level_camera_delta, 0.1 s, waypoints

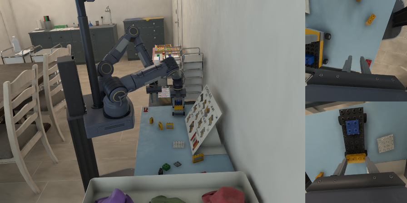R 134 796 1621, 0 100 0, 100 0 -9, 56. L -38 772 1663, 0 100 -1, -100 0 -10, 25. Base. Camera 883, -3 42 91, 100 7 0

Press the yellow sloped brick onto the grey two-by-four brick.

R498503500500500500489 L500499500500501500500 B500500500
